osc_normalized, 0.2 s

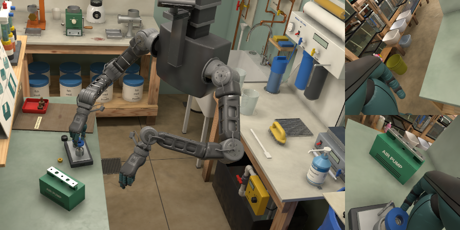R 479 -225 112, 0 0 -100, 92 39 0, 24, tips 15 20 124, 15 73 125, 7 45 63, -10 43 56. L 553 202 188, 1 1 -100, -98 -18 -1, 16, tips 15 -25 124, 15 -69 126, 7 -43 74, -10 -40 66. Base. Camera 1422 1078 1342, -66 -52 -54, -68 73 12

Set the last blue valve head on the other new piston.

[0.008, 0.000, -0.013, 0.000, 0.000, 0.000, 0.82, 0.000, 0.000, 0.000, 0.000, 0.000, 0.000, 0.000, 0.000, 0.000, 0.000, 0.000, 0.000, 0.000, 0.000, 0.000, 0.000, 0.000, 0.000, 0.68, 0.000, 0.000, 0.000, 0.000, 0.000, 0.000, 0.000, 0.000, 0.000, 0.000, 0.000, 0.000, 0.000, 0.000, 0.000]
